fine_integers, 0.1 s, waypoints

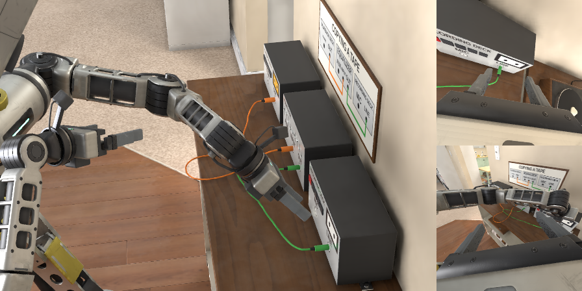R 329 -22 333, 38 87 -31, 92 -33 21, 110. L 680 39 156, 70 5 -72, 33 -91 26, 70. Camera 814 -1012 1005, -23 80 -55, 97 24 -5
32906,-2229,33345,-16886,-13947,-14145,11000,67986,3880,15576,27341,6277,11231,7019

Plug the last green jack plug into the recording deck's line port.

32912,-2232,33351,-16887,-13950,-14151,11000,67532,3536,16432,27403,6200,11095,7019
